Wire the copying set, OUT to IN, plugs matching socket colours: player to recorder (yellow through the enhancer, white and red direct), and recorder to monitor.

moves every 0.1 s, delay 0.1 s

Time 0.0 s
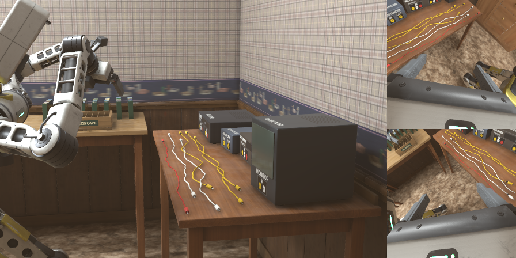C512 R429547607515562577596509474110e417567518 L403552720555566449432499426110e309545734

hold
R500498500 L500498500
R500494500e500494500 L500494500e500494500
R500489500e500489500 L500489500e500488500
R500484500e500484499 L500484500e499483500
R500480500e500480500 L500480500e500480500
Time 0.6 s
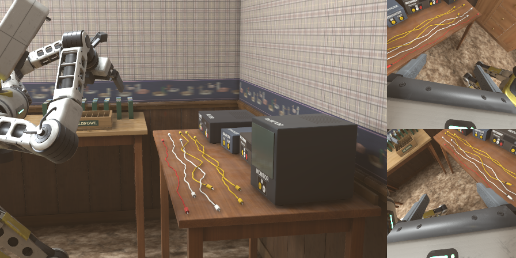C512 R429542607515562577596509474110e417563518 L403547720555566449432499426110e309540734

R500476500e501477501 L500476500e501478500
R500475500e501476502 L500475500e502479500
R500479500e500480501 L500479500e501481500
R500482500e500482500 L500481500e500482501
R500481500e500480500 L500481500e500480500
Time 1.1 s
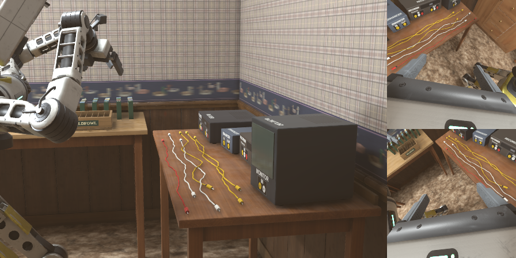C512 R429530607515562577596509474110e418553518 L403536720555566449432499426110e309531734

R500481500e500481499 L500481500e500480500
R500481500e500481500 L500481500e500481500
R500481500e500481500 L500481500e500481500
R500480500e500481500 L500480500e500481500
R500481500e500481500 L500481500e500481500
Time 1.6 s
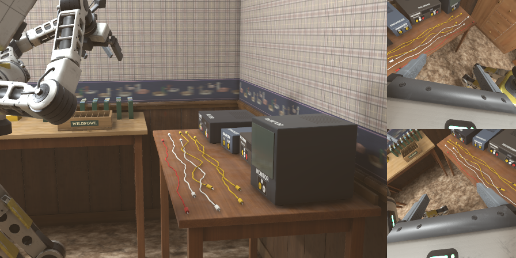C512 R429519607515562577596509474110e418542518 L403525720555566449432499426110e309520734

R500481500e500481500 L500481500e500481500
R500481500e500481500 L500481500e500481500
R500481500e500481500 L500481500e500481500
R500482500e500481499 L500482500e500481500
R500482500e500481499 L500482500e500481500
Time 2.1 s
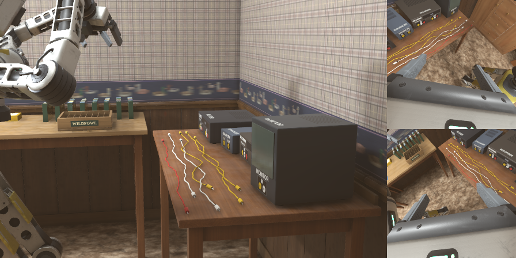C512 R429509607515562577596509474110e418531518 L403514720555566449432499426110e309509734

R500482500e500482500 L500482500e500481500
R500481500e500482500 L500481500e500481500
R500482500e500482499 L500482500e499481500
R500485500e498483498 L500485500e498481500
R500491500e498489498 L500490500e497486499
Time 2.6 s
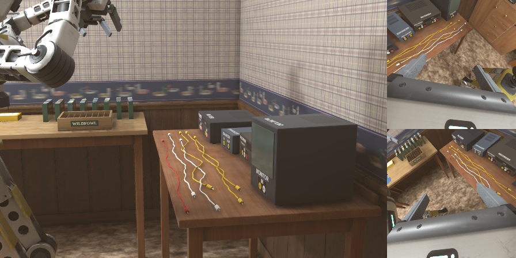C512 R429498607515562577596509474110e418521518 L403504720555566449432499426110e309499734

R500496500
hold
hold
hold
hold
B502500504
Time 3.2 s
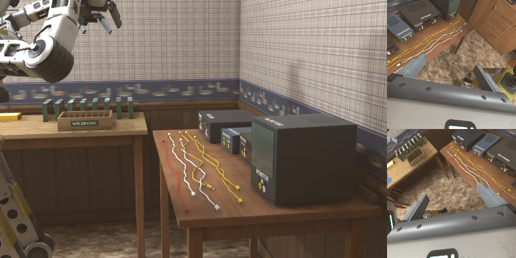C512 R429497607515562577596509474110e417518518 L403503720555566449432499426110e309495734

B505500513
B509500523
B513500533
R501500501 B517501542
L500500501 B520501550
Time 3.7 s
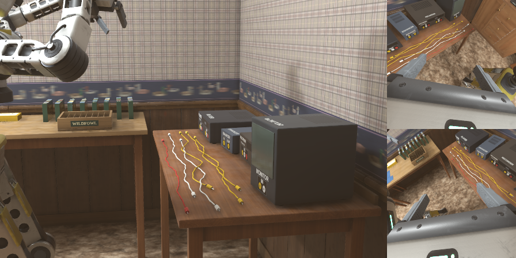C512 R433497614510562578598509481110e427518524 L399503725558566452437499422110e304495733

L499500501 B522501557
B524501564
B527502569
R500500501 B529502573
B530502576
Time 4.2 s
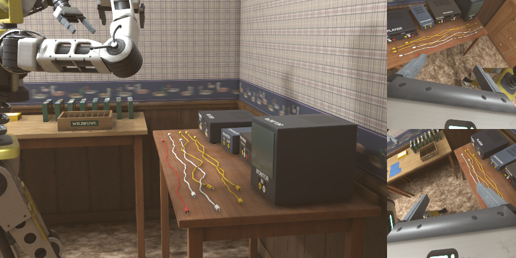C512 R442497640492562578600509504110e457518551 L384502741567566467457499410110e290495726

B530502578
L499500500 B530503579
B530503578
B529502575
B528501571
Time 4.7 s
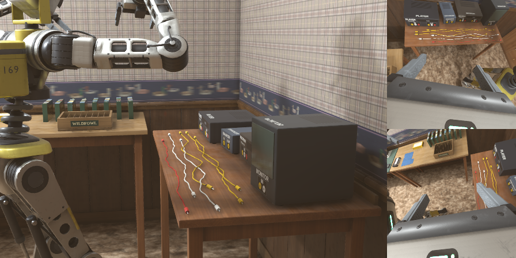C512 R444497680467562571593509536110e489518606 L356503756574566491489499401110e271495710

B526501567
B524502562
L500500500 B521502555
B518501547
B515500538
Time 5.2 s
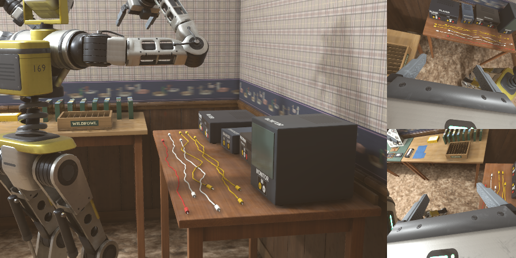C512 R438497706452562562583509556110e497518639 L335503761575566507511499401110e263495698

L501500500 B512500529
R500500499 L501500500 B508500519
R500500499 B504500510
L501499499 B502500500
B503500489
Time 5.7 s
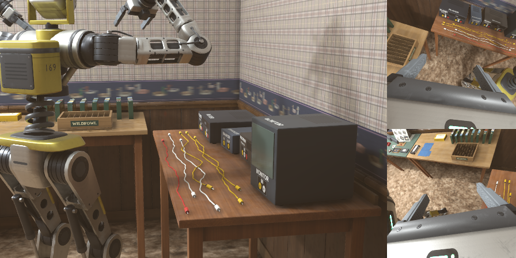C512 R434497717446562557577509564110e500518656 L326503762574566515521498402110e261495693

R501500500 B508500479
L501501501 B513500469
B517499460
R501500500 L501500501 B520499452
B523499444
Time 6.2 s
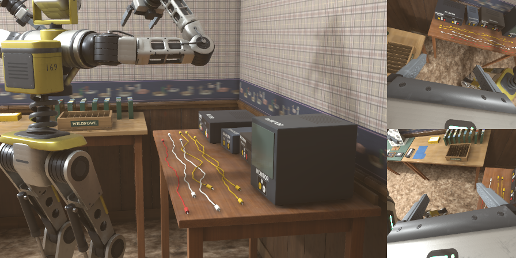C512 R443497716452562562582509556110e503518649 L341503770575566508512499401110e268495708

R501500500 L501500500 B525499437
B528498431
L501500500 B530498427
B531498425
B531498423
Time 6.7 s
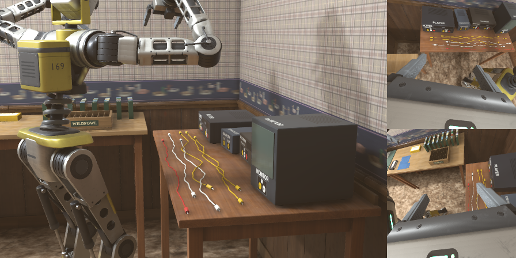C512 R468497708468562572594509534110e509518629 L382503787574566489486498401110e296495745

R500500499 B531497422
B531497423
B530498425
B529498429
B527498434
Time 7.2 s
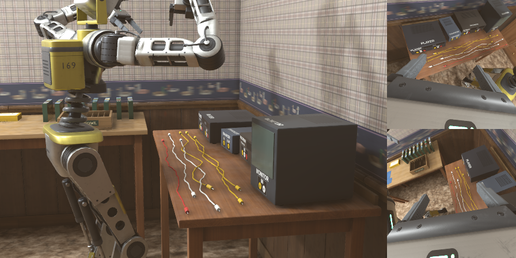C512 R493497692491562578600509505110e509518604 L435503793567566467458498409110e340495777

R500500500 B524499441
B521499448
B518499456
B514499464
L499499500 B510500474
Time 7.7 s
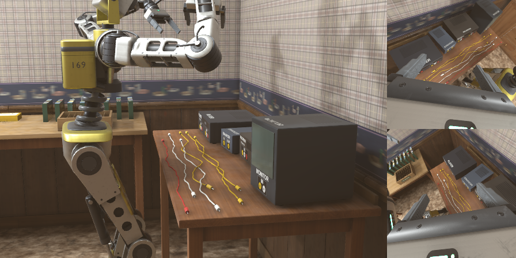C512 R509497675509562578598509481110e503518584 L476503786558566453438498422110e382495794

R499500501 B506500484
R499500502 L498500501 B503500493
hold
hold
R495500493499499499460 L501506503502501501460
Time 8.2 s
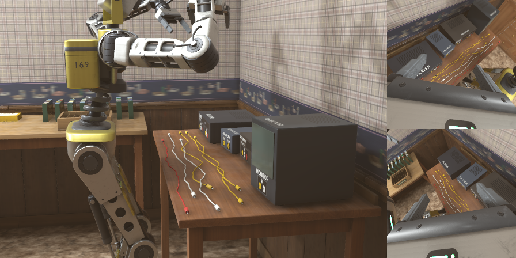C512 R512497671513562577597509477110e502518582 L482503784556566450435499424110e387495795

R489502484499498499460 L504514506504503502460
R483505472498497498460 L507525510507505503460
R478508461496497497460 L509533514510507503460
R477511456495496496460 L510535516511507504460
R480515455494495496487 L510534515512507505487
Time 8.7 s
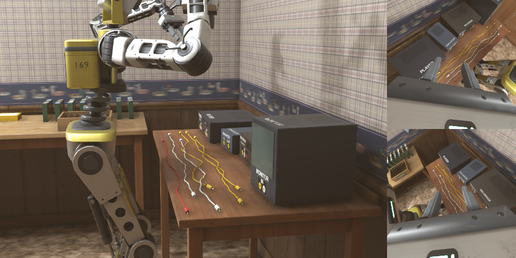C512 R504499660512564576598505481033e495520572 L485513788550573454429503429032e392497797

R487521455493495496500 L509531514512507505500
R493525455491496496500 L507528514512507504500
R501528459489496495500 L505523514512506504500
R509529463489496495500e467505485 L502520514512505504500
R517533466488496496500e485515495 L501517513512506504500e508504503
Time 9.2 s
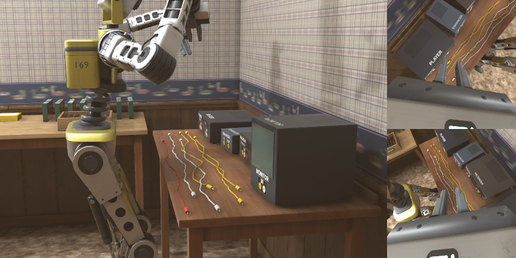C512 R499512633513575565599492490020e468524553 L489530797536587467419512442019e402504802

R521537467488497497500e492520500 L501513510512508503500e509504502
R521539469489498497500e491520500 L499514509512508503500e504504502
R519540470489498497500e487516499 L496518509513506502500
R518541471489498497500e483512497 L494525510512505502500
R516542472490498498500e483512498 L492532510511504502500
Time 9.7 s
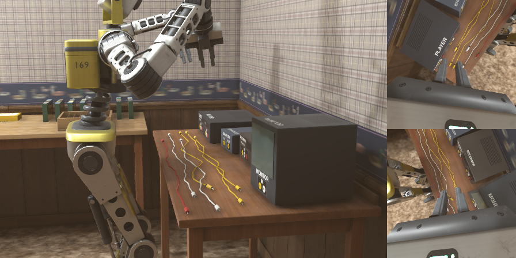C512 R509531618514585551599485497020e464533552 L489538803528594483412519456019e404505802

R515543473490499498500e482513498 L492537510510504502500
R513544473490499497500e484516501 L492539508508504502500
R509543472490498498500e483515501 L494540505507503502500
R505542470490498498500e481516502 L495540503507502501500
R500541468490499499500e478516502 L496540501506502501500
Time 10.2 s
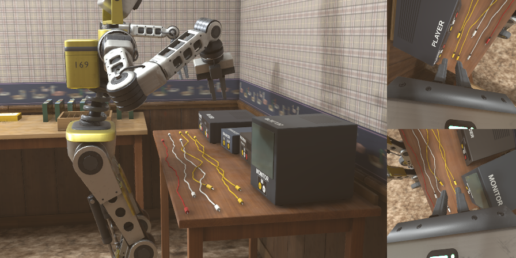C512 R517557601517593533598481505020e452543552 L484561807524597499408522467019e400500801

R495540468490499500500e475511501 L497540500506502502500
R494542471490499500500e476510502 L500540499506502502500
R496545476490499500500 L501540498506502501500
R498547481490499500500 L502540496506502501500
R500548484490500500500 L503540494506502502500
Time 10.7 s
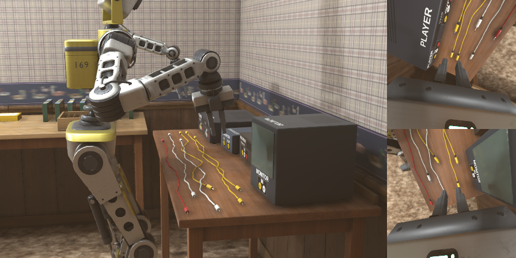C512 R515578586517597518598481510020e442548553 L484581807521597509407523473019e403505802

R504549487489500501500 L505539493507502503500
R508548489488500501500 L507537492508502503500
R516542492486500502500e522504503 L511535489508502503500
R522536495483501503500e534512509 L514533486508502503500
R527525498483501503500 L519528483509502503500
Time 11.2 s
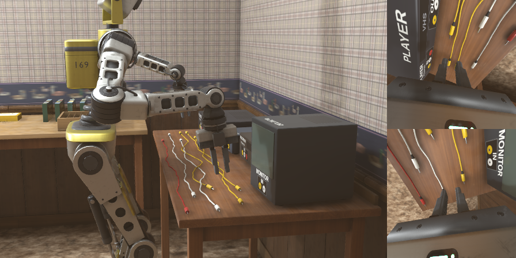C512 R519605579515599496598486515020e444550554 L487603803517596521404521480019e411527803

R527515501484501504500 L521522482509501504500
R520509503487501504500 L518514485507501503500
R511506504492501503500 L511508490505501502500
R504503503 L505503495
R501500501499500500500
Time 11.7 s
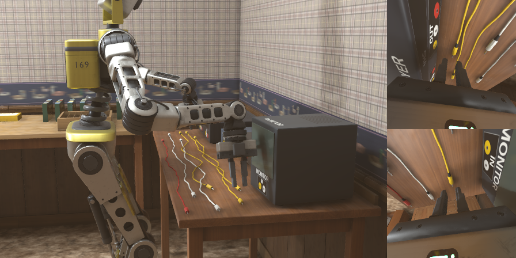C512 R531613579508595470599497515020e462558564 L496613795511594533403517485019e423547797

L500500500
hold
R500500500 L500500500500500500496
R500502500 L500505500499500501500
R500504500 L501511500498501501500
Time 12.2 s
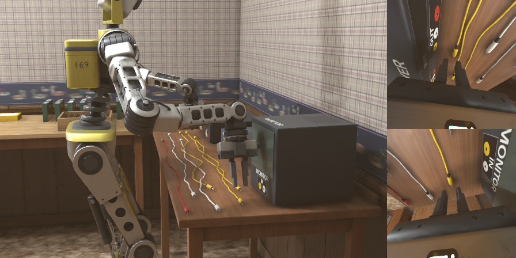C512 R531613580508595469599497515020e463558564 L497614794511593534403517485016e423548797

R501506500 L501515500497501501500
R501506500 L500518500497501501500
R500507500 L500517500
R500508500 L499514500499500500500
R500509500 L500509500
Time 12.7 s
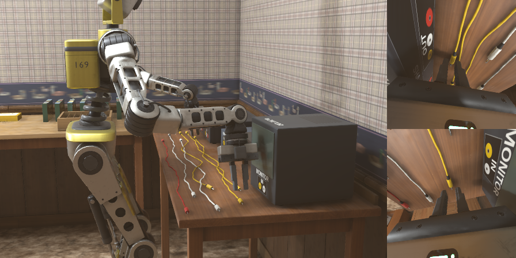C512 R531617580508595469599497515020e462560565 L497622794510595530402515485015e424552795

R500509500501499500500 L500504500
R500509500 L499502500500500501500
R500509500 L498502500499500503500
R501510501 L495502499499500506500
R500511500 L492503499499500508500
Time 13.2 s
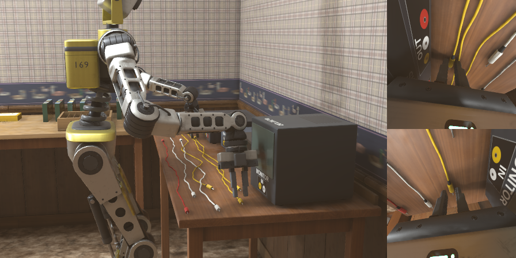C512 R531622579508595470599497516020e462561566 L497624794508595529402513485015e425552795

R500509500 L493503499499500507500
R500505500 L494502499499500505500
hold
L498502500500500502500
R500501500500500500480 L498502500500500501485
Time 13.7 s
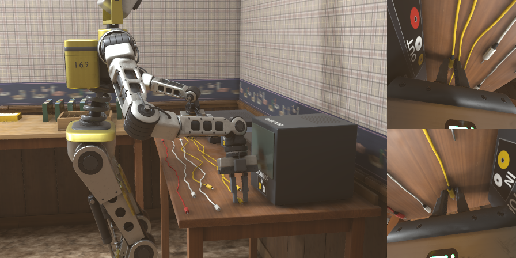C512 R531625579508595470599497516020e462562567 L494624794500596527401504485015e427553794

hold
hold
hold
hold
hold
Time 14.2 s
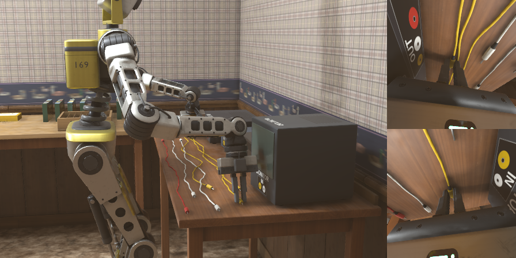C512 R531625579508595470599497516011e462562567 L494624794499596527401503485010e427553794

R500494503 L500497499
R499487507 L500492497500501501500
R497477517500496500500 L499483492500504500500
R494472527500492499500 L499476486500508499500
R491475536500487499500 L497476480500512498500
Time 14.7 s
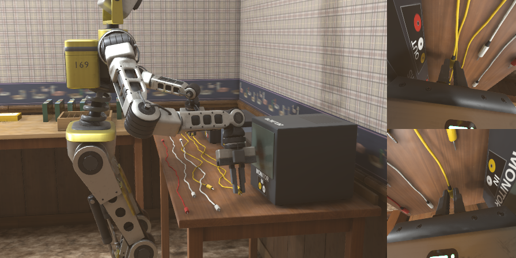C512 R530618585509595470598497520011e463561566 L494619791500596527401503490010e426551795

R488483543501483499500e504496499 L495481475500515498500
R489489547501482498500e507499502 L496487470500517498500
R491492548501482498500 L498490468499518498500
R494494549502482499500e514505511 L502493468499518498500
R497497549502481499500e517506514 L506496468499517498500
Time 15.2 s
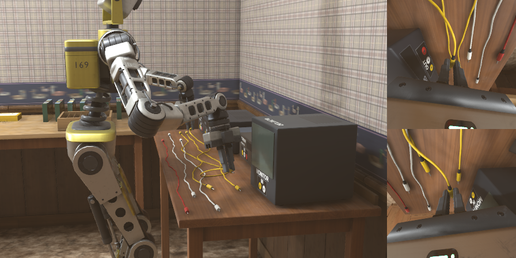C512 R525610610522595476586493550011e466560567 L492610776512596525402507520010e424547797

R500499549502481498500e519506517 L509498467499517498500
R502501550502482498500e520506520 L511499468499517498500
R503501550502482499500 L512501469499517498500
R503502549502481499500 L513502469499517498500
R502502549502482499500e518506524 L513502469498518498500
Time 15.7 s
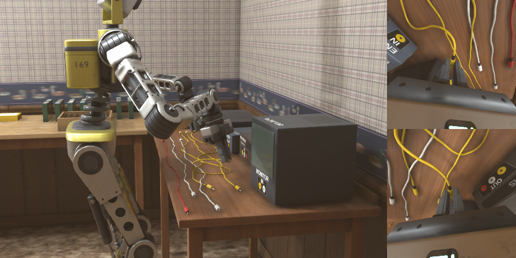C512 R525609638530595489563489577011e476564578 L498610758523596518415511551010e429552794

R502502550502482499500e521502524 L513502469498518499500
R503502550503481499500 L514502470498517499500
R503502549503482499500 L513503470498517499500
R502503549503482499500 L513505469498517498500
R501505549502481499500 L513507469498517498500
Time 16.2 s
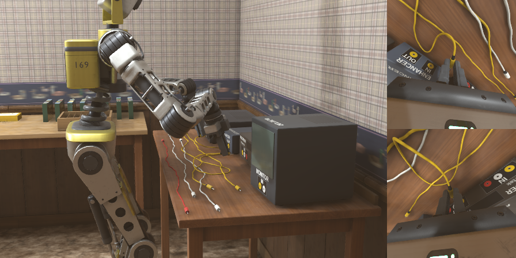C512 R526611665534594504532485594011e486567593 L506611741530595505437515576010e437558789

R500508548502481500500 L513508470498518499500
R499510548503482500500e506505530 L513510472498518499500
R501512547503482500500e504504530 L516511476497517499500
R504513543503482500500 L520511481497516499500
R512510531502486500500 L520508490498513499500
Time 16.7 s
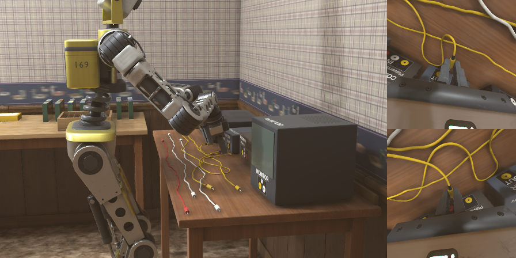C512 R526617694529593521493480598011e492568613 L515617725531595490469520593010e447562781

R519507518502491500500 L518504499499509500500
R517504508501496500500 L513502502
R511501502 L508501502500501500500
R505500500 L504500501
hold
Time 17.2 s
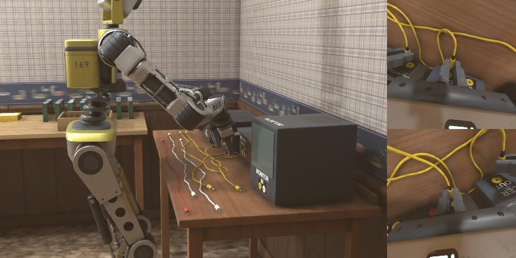C512 R533619699527593524485479597011e494566618 L522619725530594486477521595010e450561779

L500500500
hold
hold
hold
hold
R505500500 L504500501500499500500
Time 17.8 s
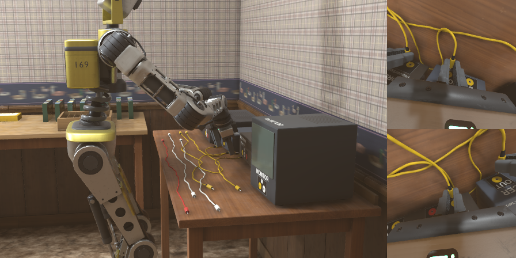C512 R534619699527593524485479597011e494566618 L522619725530594486477521595010e451561779

R509500501 L509499503501498500500
R510500502 L510499503
R509500501 L509500502
R509500501 L509500502500500499500
R509499501 L510499503
